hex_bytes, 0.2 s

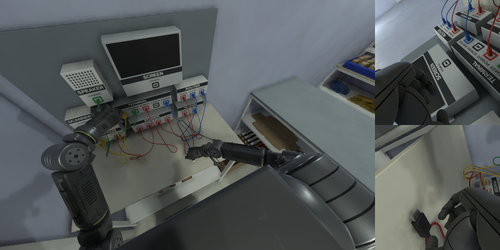R 28 704 320, -13 88 45, -96 0 -29, 16, tips 14 19 90, 14 60 92, 6 36 62, -8 33 56, -18 33 50. L -294 336 325, -46 18 87, -88 0 -47, 14, tips 14 -21 90, 14 -58 91, 5 -37 62, -8 -34 55, -18 -33 50. Base. Head -25 52. Camera 1575, 0 79 61, 100 0 0

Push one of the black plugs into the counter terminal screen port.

85C7FE873800800800CC2800800800800800800800800800800800800800800800800800800800800800D2A800800800800800800800800800800800800800800800800800800800800
